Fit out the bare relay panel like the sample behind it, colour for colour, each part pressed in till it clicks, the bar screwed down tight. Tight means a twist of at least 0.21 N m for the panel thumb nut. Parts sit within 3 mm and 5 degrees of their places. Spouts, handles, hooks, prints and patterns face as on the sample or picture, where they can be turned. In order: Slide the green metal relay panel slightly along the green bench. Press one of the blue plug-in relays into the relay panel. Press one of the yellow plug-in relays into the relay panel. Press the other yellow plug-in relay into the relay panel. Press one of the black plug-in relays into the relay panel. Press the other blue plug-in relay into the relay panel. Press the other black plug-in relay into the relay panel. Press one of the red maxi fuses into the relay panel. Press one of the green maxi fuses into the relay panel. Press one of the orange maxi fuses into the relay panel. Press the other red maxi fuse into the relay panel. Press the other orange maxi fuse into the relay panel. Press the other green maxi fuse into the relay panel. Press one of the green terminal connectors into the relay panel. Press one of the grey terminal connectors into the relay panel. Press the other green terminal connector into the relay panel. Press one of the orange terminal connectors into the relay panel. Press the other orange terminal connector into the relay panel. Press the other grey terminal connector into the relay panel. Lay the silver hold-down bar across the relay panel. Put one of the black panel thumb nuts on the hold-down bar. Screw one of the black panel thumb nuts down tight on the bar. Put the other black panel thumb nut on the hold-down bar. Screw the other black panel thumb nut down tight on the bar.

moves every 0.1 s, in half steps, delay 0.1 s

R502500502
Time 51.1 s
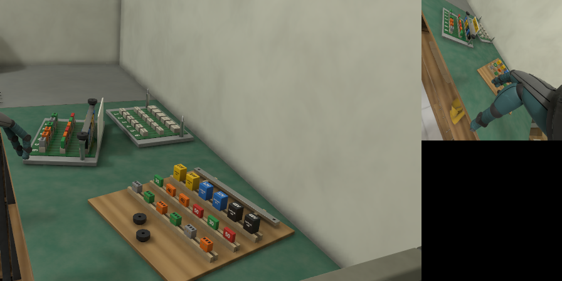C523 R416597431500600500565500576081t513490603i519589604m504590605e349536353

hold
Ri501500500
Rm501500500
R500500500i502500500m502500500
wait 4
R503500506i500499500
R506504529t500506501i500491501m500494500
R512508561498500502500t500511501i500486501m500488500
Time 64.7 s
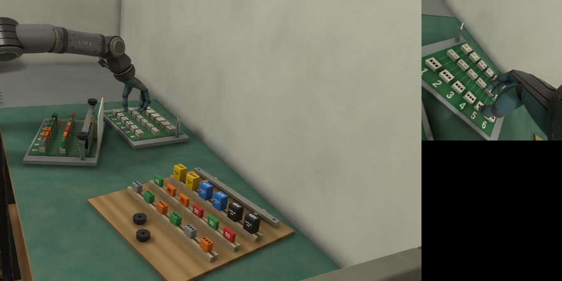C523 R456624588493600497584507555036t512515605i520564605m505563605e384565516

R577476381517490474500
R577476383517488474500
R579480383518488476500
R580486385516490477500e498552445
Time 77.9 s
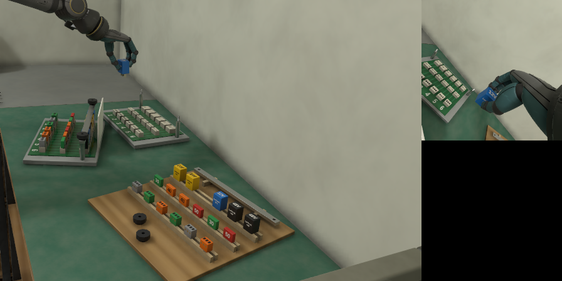C523 R452587561521597515579474555018t511524605i520555605m505555605e367530485

R550574496500508500500
R536550495
R520528496
R509510496
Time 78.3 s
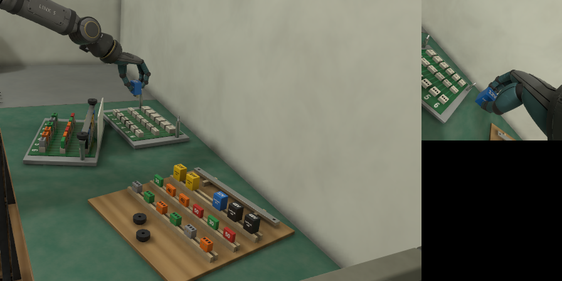C523 R459598560521597514581474553018t511524605i520555605m505555605e372533490

hold
hold
hold
R509512517t503512497i499495499
R521524537
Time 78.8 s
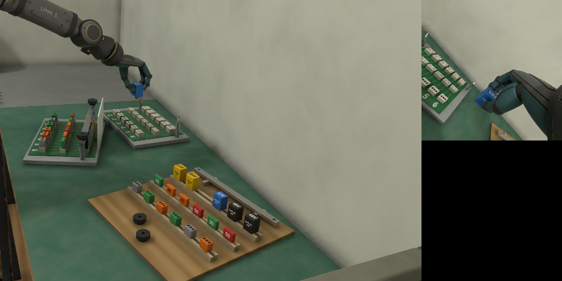C523 R459598561521597514581474553018t512524605i520555605m505555605e372534491

R534542561500502500500
R543550575
R547556585
R549556586
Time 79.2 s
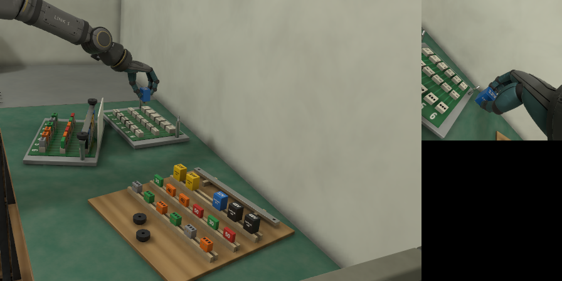C523 R465606573521597514582475552018t513524605i520555605m505555605e379543502

R549556586
R549556584502502498500t500511497
R543550575
R536542562
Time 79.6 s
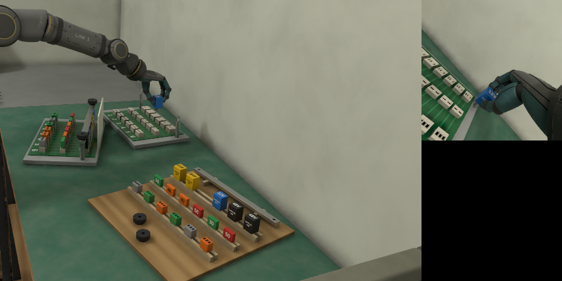C523 R473616587522597513582475551018t512524605i520555605m505555605e388560512

R522524539
hold
hold
R502498498
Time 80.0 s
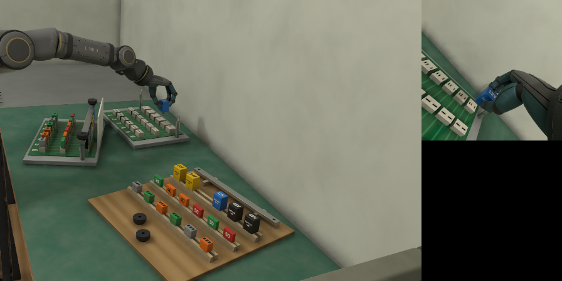C523 R476619592522597514582474551018t512524605i520555605m505555605e391569515

hold
B500501500
B501508500
B501521500
B502537500
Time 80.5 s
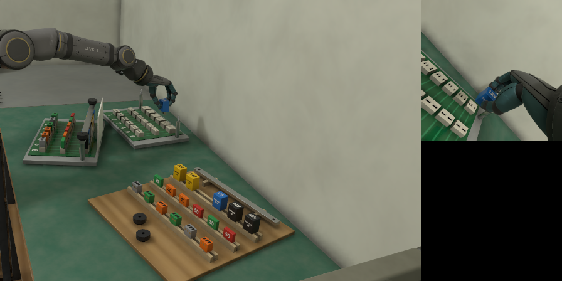C523 R475619595522596514582474551018t512524605i520555605m505555605e390569518

B503550500
B504559500
B504563500
B504562500
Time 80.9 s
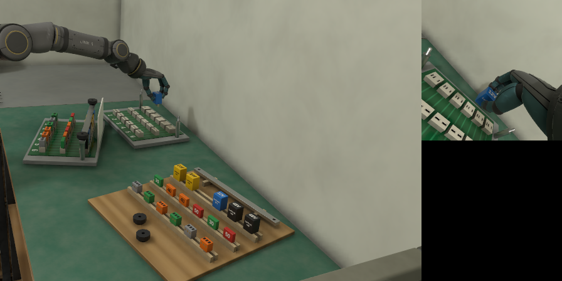C523 R466619616522596514582474551018t512524605i520555605m505555605e381569538

B504557500
B503547500
B502533499
B501517500
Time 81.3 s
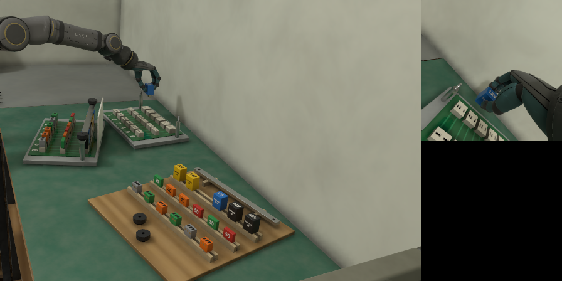C523 R458620634522596514582474551018t512524605i520555605m505555605e373569556

hold
hold
hold
hold
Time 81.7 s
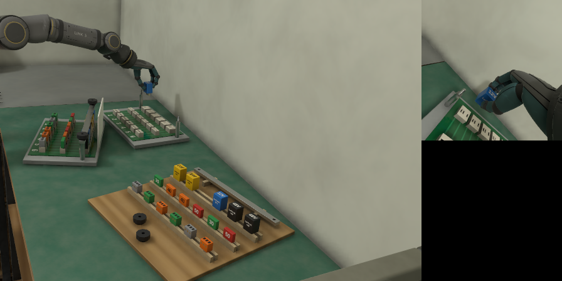C523 R458619635522596514582474551018t512524605i520555605m505555605e373569557

hold
hold
R497518496499498504500
R495536497497498507500
